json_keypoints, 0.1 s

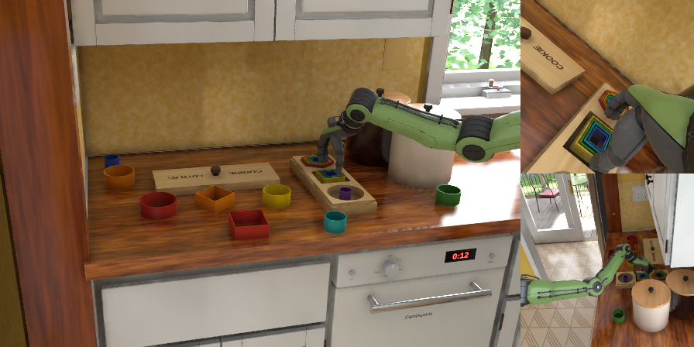R 561 -621 74, 0 -1 -100, 25 -97 1, 70, tips 15 4 124, 24 89 125, 7 89 126, -10 41 65. Base. Camera 982 910 710, -13 -91 -39, -99 13 2
{"arm": {"points": [561.6, -619.5, 194.5, 550.1, -577.1, 74.1, 572.5, -664.1, 74.8], "thumb": [15.1, 4.4, 124.4], "index": [23.7, 89.3, 125.4], "middle": [6.9, 89.0, 125.5], "ring": [-9.7, 40.5, 65.5]}, "base": [0.0, 0.0, 0.000]}

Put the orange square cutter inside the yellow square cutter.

{"arm": {"points": [578.9, -593.2, 206.7, 564.2, -551.9, 86.3, 593.2, -636.6, 87.1], "thumb": [15.2, 4.3, 124.4], "index": [23.6, 89.4, 125.4], "middle": [6.8, 88.7, 125.6], "ring": [-9.7, 40.3, 65.9]}}
